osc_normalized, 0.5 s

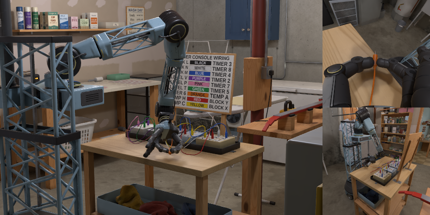R 402 -303 45, -66 -50 -56, -67 73 14, 4, tips 0 -17 158, 30 104 172, 0 10 161, -30 103 173. Base. Camera -1437 -1426 607, 83 53 -16, 53 -85 -1

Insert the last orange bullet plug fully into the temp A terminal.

[0.014, 0.012, 0.078, 0.000, 0.000, 0.000, 1.00, 0.000, -0.022, 0.016, 0.000, -0.019, 0.004, 0.000, 0.037, 0.032, 0.000, 0.022, -0.011, 0.000, 0.000, 0.000]
